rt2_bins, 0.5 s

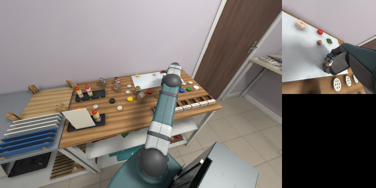R 444 -663 892, 0 0 -100, 48 -88 1, 19, tips 15 30 125, 24 63 126, 7 65 125. Base. Head -42 44. Camera 1 118 1521, 54 -48 -69, -67 -74 0

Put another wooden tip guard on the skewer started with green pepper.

0 128 128 126 129 128 128 255 128 131 128 128 125 127 128 126 128 128 128 128 128 128
